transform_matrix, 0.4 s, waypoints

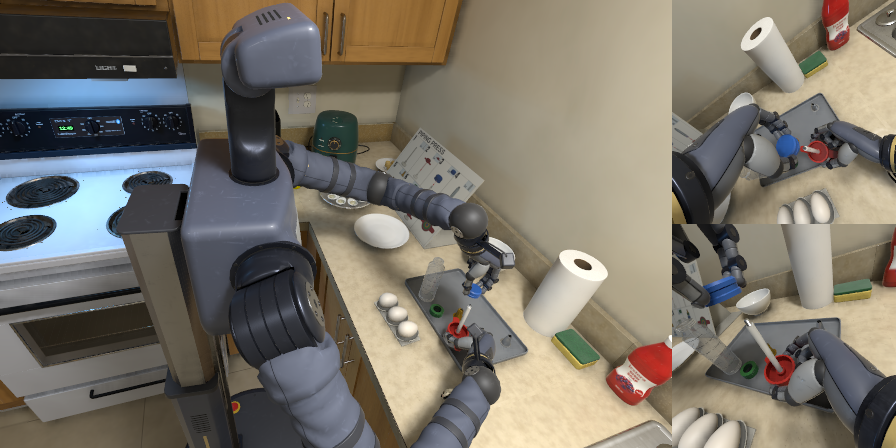R 544 -51 962, -12 82 -56, 99 15 1, 31, tips 14 15 124, 15 77 125, 6 45 63, -10 43 56, -22 42 51. L 548 -30 1106, -11 -6 -99, -97 -21 12, 32, tips 16 -24 124, 24 -70 126, 6 -71 125, -10 -43 56, -22 -42 51. Base. Camera 50 -524 1719, 21 77 -61, 98 -20 9
right matrix: -0.089 0.989 -0.119 0.544 0.554 0.149 0.819 -0.051 0.828 0.007 -0.561 0.962; gripper: 0.031; thumb: 0.014 0.015 0.124; index: 0.015 0.077 0.125; middle: 0.006 0.045 0.063; ring: -0.010 0.043 0.056; little: -0.022 0.042 0.051
left matrix: 0.214 -0.971 -0.106 0.548 -0.976 -0.208 -0.064 -0.030 0.040 0.118 -0.992 1.106; gripper: 0.032; thumb: 0.016 -0.024 0.124; index: 0.024 -0.070 0.126; middle: 0.006 -0.071 0.125; ring: -0.010 -0.043 0.056; little: -0.022 -0.042 0.051
base: 0.000 0.000 0.000

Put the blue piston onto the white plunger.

right matrix: -0.089 0.989 -0.119 0.544 0.554 0.148 0.819 -0.051 0.828 0.007 -0.561 0.961; gripper: 0.015; thumb: 0.015 0.036 0.120; index: 0.017 0.056 0.121; ring: -0.011 0.043 0.055; little: -0.021 0.041 0.051
left matrix: 0.237 -0.972 -0.006 0.542 -0.972 -0.237 0.000 -0.047 -0.002 0.006 -1.000 1.092; gripper: 0.017; thumb: 0.016 -0.037 0.121; index: 0.023 -0.064 0.124; middle: 0.007 -0.064 0.123; little: -0.021 -0.042 0.051
